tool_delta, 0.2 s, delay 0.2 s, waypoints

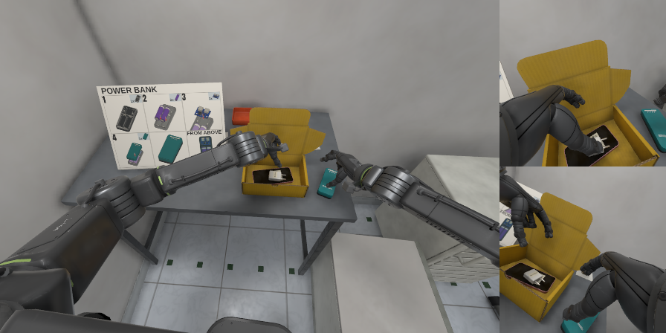R 231 507 397, -35 89 28, -2 -31 95, 69, tips 13 -1 104, 20 80 107, 5 81 105, -8 34 56, -18 33 50. L 87 492 457, 49 86 10, 1 11 -99, 70, tips 13 1 105, 20 -80 106, 5 -83 105, -9 -34 56, -18 -33 50. Base. Head 7 50. Camera 1501, 0 77 64, 100 0 0

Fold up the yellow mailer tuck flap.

R539504510500500498492t500508500i500506498m500492500r500500500l500500499 L544482414522501510485t500493500i500508500m500510500r501500500l500500500 B500500499
